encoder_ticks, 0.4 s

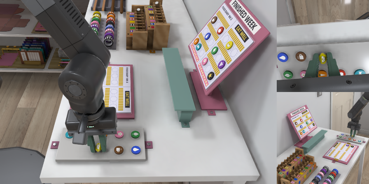R joints 21 49 97 2 30 75, 476 -229 29, 8 -1 -100, -99 14 -8, 17. Torso joints 479. Camera 482 -629 564, 17 73 -66, 98 -18 5
2292,2606,3147,2075,2386,2900,17,479

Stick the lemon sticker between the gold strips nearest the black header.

2222,2573,3154,2055,2426,2986,23,479
